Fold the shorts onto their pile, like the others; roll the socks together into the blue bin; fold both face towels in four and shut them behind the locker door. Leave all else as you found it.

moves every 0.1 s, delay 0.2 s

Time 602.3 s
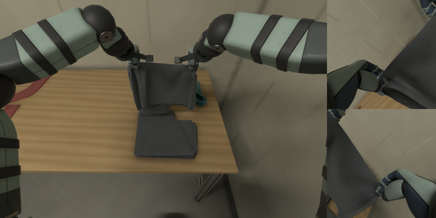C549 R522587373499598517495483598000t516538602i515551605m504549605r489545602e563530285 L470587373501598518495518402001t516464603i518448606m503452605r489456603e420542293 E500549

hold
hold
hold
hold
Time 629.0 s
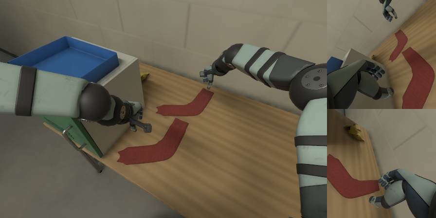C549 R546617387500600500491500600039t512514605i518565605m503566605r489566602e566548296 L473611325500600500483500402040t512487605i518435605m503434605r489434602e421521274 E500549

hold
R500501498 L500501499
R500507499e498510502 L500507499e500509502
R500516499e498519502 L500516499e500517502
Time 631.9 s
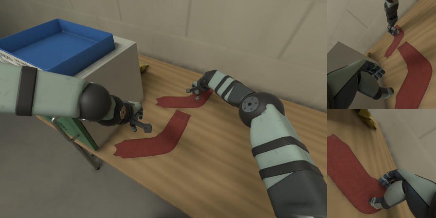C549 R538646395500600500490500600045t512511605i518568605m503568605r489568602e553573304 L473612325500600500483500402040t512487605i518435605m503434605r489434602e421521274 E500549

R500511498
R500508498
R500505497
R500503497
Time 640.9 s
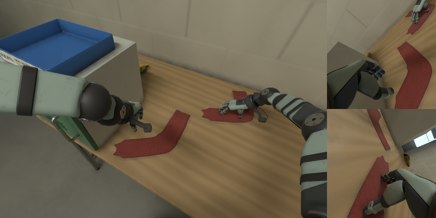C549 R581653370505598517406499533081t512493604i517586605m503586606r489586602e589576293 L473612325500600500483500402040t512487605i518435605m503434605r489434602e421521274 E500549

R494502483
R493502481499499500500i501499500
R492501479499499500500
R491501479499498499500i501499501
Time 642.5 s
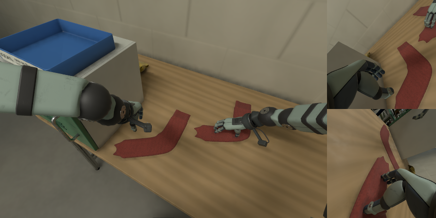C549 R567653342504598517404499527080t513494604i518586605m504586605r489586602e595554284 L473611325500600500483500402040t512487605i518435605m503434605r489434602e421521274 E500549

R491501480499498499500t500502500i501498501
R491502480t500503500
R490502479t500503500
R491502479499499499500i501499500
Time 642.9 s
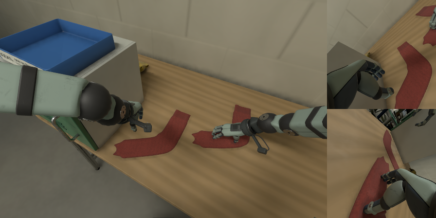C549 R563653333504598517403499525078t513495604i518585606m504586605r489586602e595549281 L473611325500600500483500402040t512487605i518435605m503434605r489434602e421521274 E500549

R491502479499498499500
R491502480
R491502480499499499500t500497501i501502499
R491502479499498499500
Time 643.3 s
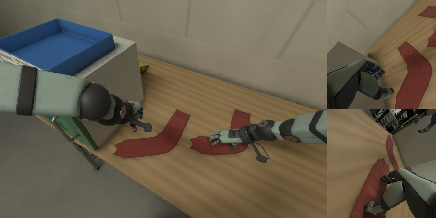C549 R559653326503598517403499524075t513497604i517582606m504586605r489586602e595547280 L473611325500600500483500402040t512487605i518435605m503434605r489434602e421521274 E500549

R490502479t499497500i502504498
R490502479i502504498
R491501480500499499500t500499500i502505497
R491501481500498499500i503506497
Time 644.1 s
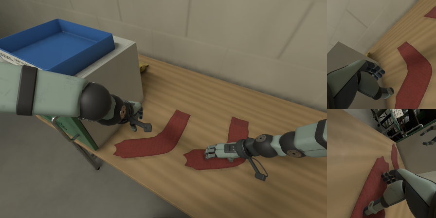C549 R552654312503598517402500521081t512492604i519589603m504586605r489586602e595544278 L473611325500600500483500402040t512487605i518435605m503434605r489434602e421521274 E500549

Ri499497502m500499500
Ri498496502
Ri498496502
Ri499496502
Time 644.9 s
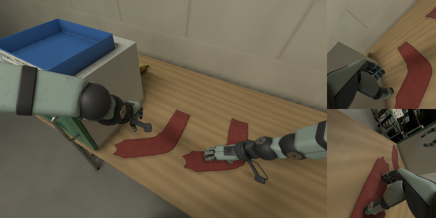C549 R551654310503598517402500520081t512493604i518587605m503586605r489586602e595544278 L473611325500600500483500402040t512487605i518435605m503434605r489434602e421521274 E500549

R499480499500499500500t500499500i500499500 L497508498
R499478500499500500500t500501501m500499500r500498500 L496510498
R498479502499503500500 L494510500500498500500
R495482506499505500500t500505500m500497500r500496500 L493510501500497500500t500499500
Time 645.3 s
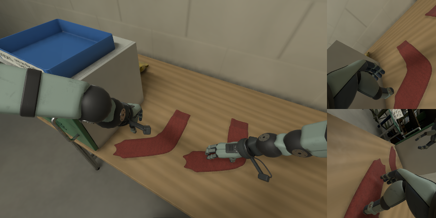C549 R551647310503599517402500520078t513493604i518583606m503585605r489586602e595540274 L472615325500600500483500402040t512487605i518435605m503434605r489434602e421522276 E500549

R491485512499506500500i500502499m500496500 L493510501500497500500
R487486519499506500500t500504500i500502499m500495500r500495500 L493510502500496500500i500501500m500501500
R484486525499506501500t499503500i500502499m500496500 L492510503500496500500
R482487530499507501500t500505500i500499498m500495500r500494500 L491510503500496500500r500501500
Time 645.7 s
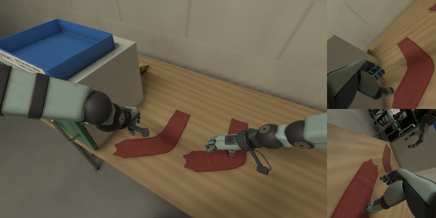C549 R548640314504599515404500527070t513498605i517580607m503582605r489582602e593534271 L470619326500600499487499401039t512487605i518435605m503434605r489434602e421524278 E500549

R479489534499507500500t500504500i500496498m500495500 L491509502501496500500
R477490535499507500500t500504500i500508498m500495500r500494500 L491509502501496500500t500499500
R476491536499507501500t500504500m500495500 L492509502500496500500
R477493536499507501500t500510500i500496500m500497500 L492509502500496500500i500501500m500501500r500501500
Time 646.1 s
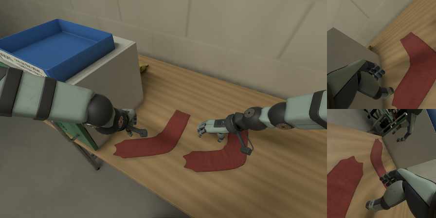C549 R540635328505599512407500537061t513503605i517576606m503576605r490576602e585532276 L466624327500600500493500400038t512486605i518436605m503435605r489435602e421526280 E500549

R478495535499507500500t499500500i500498500m500499500 L493510502500496500500
R479497532499507500500t500501500i500496500m500497500r500496500 L494511502500496500500
R480498528499506501500t500502500i500498499m500495500r500495500 L494511501500497500500
R481501526500505501500t500503500i500492500m500495500r500495500 L495512500500498500500
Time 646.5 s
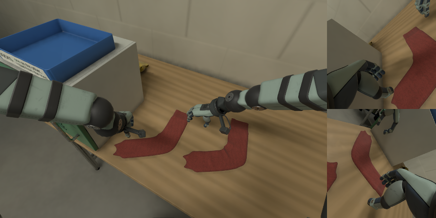C549 R529632345505599509412500548057t512507605i517581606m503572605r490572602e573535286 L463629329500600500500500400037t512486605i518436605m503436605r489436602e422529283 E500549

R482505525500505500500t500503500i500490500m500496500 L495513500501498500500
R482508524500505500500t500503500i500489500m500496500r500497500 L495514500501498500500
R482511524499505501500t500503500i500491500 L496515500500498500500
R483514523499505501500t500503500i500497500m500497500r500497500 L496515499500498500500
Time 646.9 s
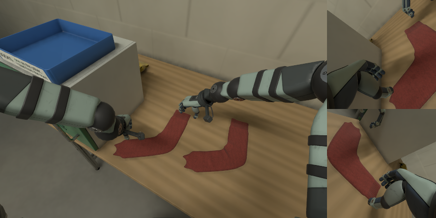C549 R522634356505600507416500554047t513510605i517572606m503567605r490568602e567539291 L461634329500600500503500400037t512486605i518436605m503436605r489436602e422532286 E500549

R485514520500505501500t500501500i500499500m500499500 L497513499
R488512516500504500500t501511498i500493499m500496499 L498511499500499500500
R490509511500502500500t500501500i500498500m500499500 L499508498500499500500
R494506507t500504500i500497500m500498500 L499505498
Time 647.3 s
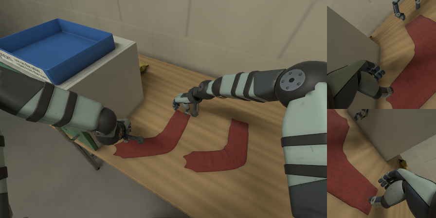C549 R515640365504600505420500560040t513513605i517566606m503564605r490565602e560548297 L459640329500600500505500400037t512486605i518436605m503436605r489436602e423536289 E500549

R498502502501501500500t499497500i500501500m500501500
Rt500499500
hold
hold
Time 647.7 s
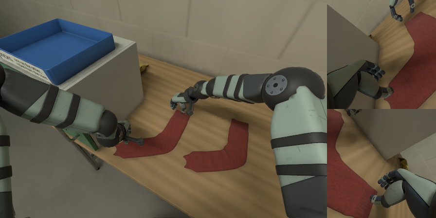C549 R513642368505600506421500561035t513516604i517563605m503563605r490564602e557552299 L459642329500600500506500400037t512486605i518436605m503436605r489436602e424538290 E500549

R500503499 L500503499
R500508499 L500508499
R500512499 L501514498
R501514499 L501516497e501516509
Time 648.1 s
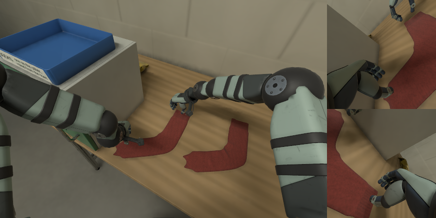C549 R513643368505600506421500561035t513515604i517563605m503563605r490564602e557553300 L459643329500600500506500400037t512486605i518436605m503436605r489436602e424538291 E500549

R501515499 L500516497
R500513499 L500514498
R500511498 L500512499
R500509498 L500511499
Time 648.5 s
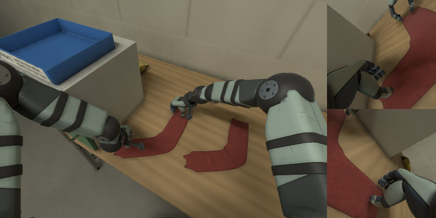C549 R513649368505600506421500561035t513515604i517563605m503563605r490564602e556557301 L459650328500600500506500400037t512486605i518436605m503436605r489436602e424543294 E500549

R500507499 L500508499
R500505499 L500505499
R500503499 L501503499
hold
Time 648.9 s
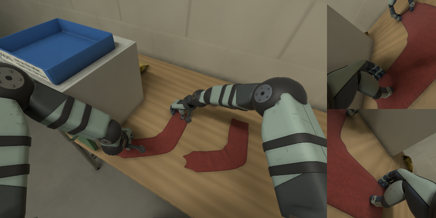C549 R513653368504600506421500561036t513515604i517563605m503563605r490564602e556560302 L459654328500600500506500400037t512486605i518436605m503436605r489436602e425547296 E500549

L500502499
Lt501500500
hold
Ri501501500 Lt502500500
Rt500502500i501499500m500499500r500499500 Lt501498500i500502500m500502500r500502500
Rt500507499i500497500r500495500 L500502499t501494499i500504499r500504500
Rt501520496i499489498m500495499r500494500 Lt502481496i500511498m500506499r500506500
Rt503531490i499483496m500491498 Lt503470491i499516496m501509498r500505500
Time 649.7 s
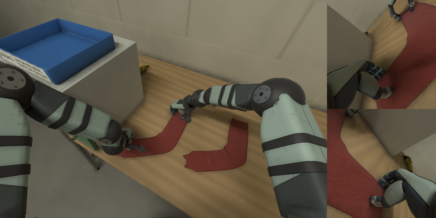C549 R513653369505600506421500561036t513515604i518563605m503563605r490564602e555561303 L459654329500600500506500400036t512485604i518437605m503437605r489436602e425548297 E500549

Rt504532487i500481494m500489497r500496500 Lt504468488i499518495m501510497r500505500
Rt502519492i500487496m500491498r500494500 Lt502481493m500508498r500505500
Rt501506499i500493499m500496500r500494500 Lt501496500i500506499m500504500r500506500
Rt500499501i500495500m500499501r500494500 Lt500502502i500504500m500501501r500506500
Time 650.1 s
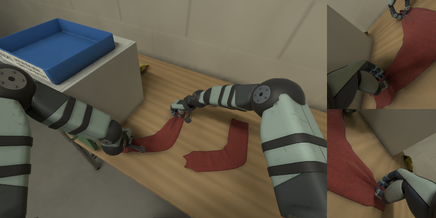C549 R513654368504600506421500561002t514538599i517551603m504555603r490558602e555561302 L459655329500600500506500400002t514462599i517450603m504445603r489442602e426548297 E500549

Rt500498502i500496500r500496500 Lt500503502i500504500
R500502498499500500500t499495502i500498500m500501501r500499500 Lt500506503i500501500m500499501r500501500
Rt499490503i500503500m500503501r500504500 Lt500511503i500496501m500497501r500496500
Rt499487503i500506501m500505501r500506500 Lt500514503i500493501m500495501r500493500
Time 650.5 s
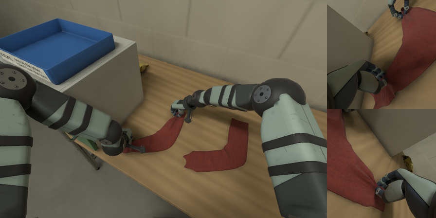C549 R513653369504600506421500561002t514537600i518551604m503552604r490551602e556561302 L459655329500600500506500400001t513463600i517450604m504448604r489449602e426548297 E500549

Rt499487503i500507501m500504501 Lt499513503i500492502
Rt499488502i500507501m500504501r500503500 Lt499511502i501493501m500495501
Rt500495502i500502501m500500501r500499500 Lt500505502i501499501m500500501r500501500
Rt501503500i500499500r500496500 Lt500497499i500503499m500501500r500505500
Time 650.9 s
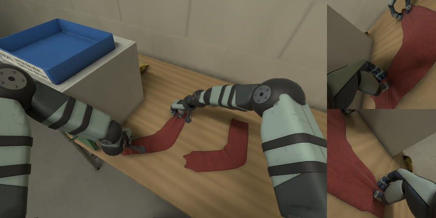C549 R513653369504600506421500561017t512526603i518555605m503556605r490556602e555561303 L459655329500600500506500400017t513474604i517445605m504444605r489443602e426548297 E500549

Rt502514497i500492499m500496499r500495500 Lt501488497i500508498m500504499r500506500
Rt503524491i500487496m500494497 Lt502480493i499511496m500505498
Rt503527488i499485495m500492497r500497500 Lt502479492i499511496m500506498
Rt503522488i499486494m500492497r500497500 Lt503476487i499514494m500508497r500502500
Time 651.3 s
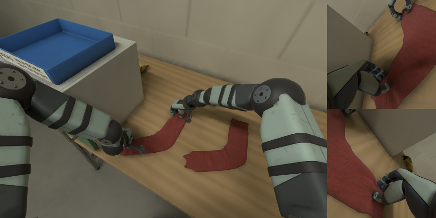C549 R513653369504600506421500561015t513527604i518555605m503555605r490554602e555561303 L459655329500600500506500400014t513473603i518447605m504445605r489447602e426548297 E500549

Rt503522488i499485494 Lt504478487i500515494
Rt504524486i500483493m501492497r500498500 Lt504477486i500516494m500507498r500502500
Ri500482493 Lt504476486i500517493r500502500
Rt504525485i499481492m501490496r500498500 Li498518492m500506498r500503500
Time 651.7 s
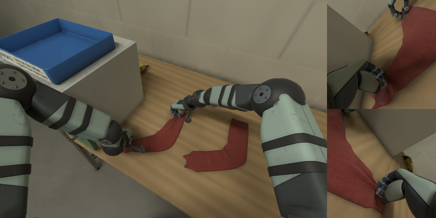C549 R513653368504600505421500561001t513538601i517551604m503551604r490550602e556561302 L459655329500600500506500400000t513462601i517450603m504451603r489450602e426548297 E500549

R500502498r500498500 Lt504478486i497519492m500507497
Rt504525484i497481491r500498500 Lt503479487m501508497r500503500
Ri494482492m500488495r500498500
Rt504521486m500490496r500498500 Lt507478487i500520491
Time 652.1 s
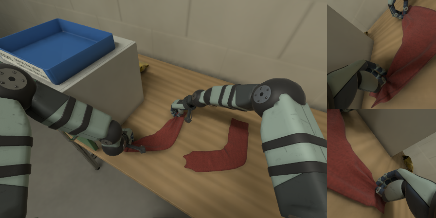C549 R513653369504600506421500561000t514539601i524549604m504552604r490548602e556561302 L459655329500600500506500400000t511458599i518451604m503452603r489453602e426548297 E500549

Rt506520487i495482492 Lt507478486m501509496r500501500
Ri500480491 Lm501510496
Lt506477485i499521490r500501500
Rt507521487r500499500
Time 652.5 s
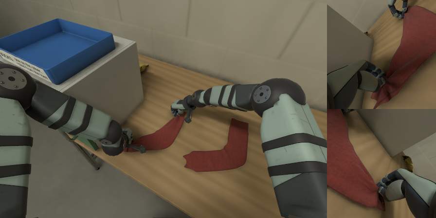C549 R513653369504600506421500561000t509544599i517549605m503550604r490546602e556561303 L459655329500600500506500400000t511458600i518451605m503450605r489454602e426548297 E500549

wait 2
Rm500489495
R500501498t507521486i498479490 L500500499
R500499498 L500499499
R501496497 L500496498r500501500
R501491496m502489495r500499500 L501491496
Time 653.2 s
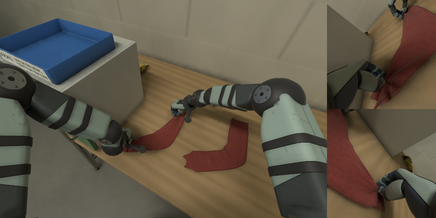C549 R513653368504600505421500561000t510544599i519549605m502550605r490545602e556561302 L459655329500600500506500400000t511458600i517451605m504451605r489455602e426548297 E500549

R502486496t507521486 L502487495
R503483496i497482491 L503484496m500511495
R504481496m501488495 L503481497
R504479497 L504479497
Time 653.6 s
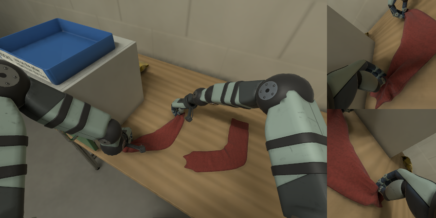C549 R514649367504600505421500561000t510544599i520546604m503550605r490544602e556557301 L460651327500600500506500400000t511458600i517451605m503451605r489456602e426545295 E500549

R505476498t507521486e508488495 L505477497i499522490
R505474498 L506475497
R506472498 L507472498
R507471498r500499500 L507470499t506476485
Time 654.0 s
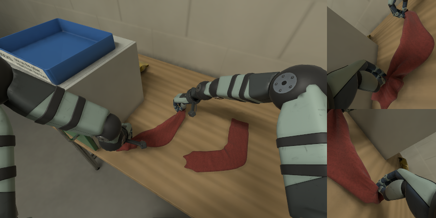C549 R515640366504600505421500561000t510544599i519547604m503550605r490544602e559551299 L461641326500600500506500400000t511458600i518451605m502452605r489456602e426538291 E500549

R508468499 L508468499r500501500
R509466500 L508466499e498482484
R509465500 L509465499t506475484i498522489m502511495e497483484
R508466500 L509466500
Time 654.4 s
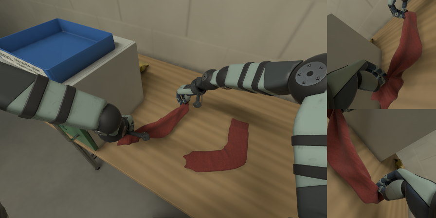C549 R519627366504600505421500561000t510544599i519547604m503550605r490543602e562543295 L465628326500600500506500400000t511458600i519451605m502452605r489457602e427529285 E500549

R508471500 L508470500
R507477501 L506476500
R504485500 L504484500
R501493500 Lr500501500
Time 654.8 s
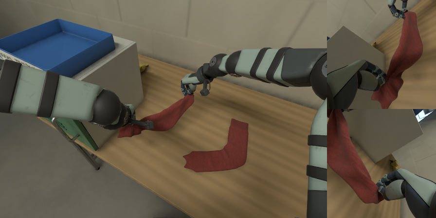C549 R522614367504600505421500561000t510544599i519547604m503550605r490543602e564536290 L468615327500600500506500400000t511457601i517451605m503452605r489457602e426522277 E500549

R500498499 Li499523489
hold
hold
hold
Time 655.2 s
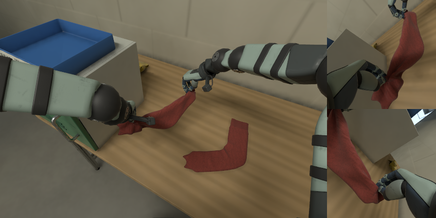C549 R523611367505600505421500561000t510544599i519547604m503550605r490543602e564534289 L469612327500600500506500400000t511457601i518451606m503452605r489458603e426520275 E500549

Lm501512494
hold
hold
hold
R499499498 Lt507475483i499524488 B499498500
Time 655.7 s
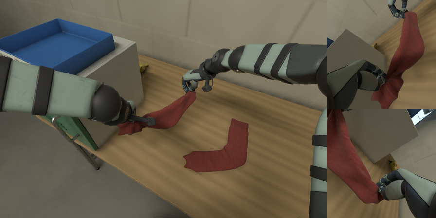C549 R523611367505600505421500561000t510544599i519547604m503550605r490543602e564534289 L469612327500600500506500400000t511458601i518451606m501452605r489458602e426520275 E500549

B495491500
L500499498 B489481500
B483471500
B478463500
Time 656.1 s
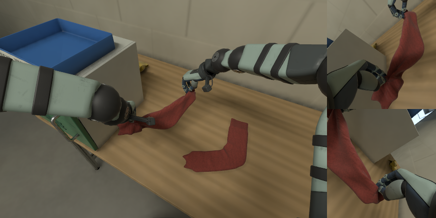C549 R523611366505600505421501561000t510544599i519547604m503550605r490543602e565534288 L469613327500600500506500400000t511458601i517451606m501452605r489458602e427520274 E500549

B474456499
B471450499
R500500500 B469446500
B468444500
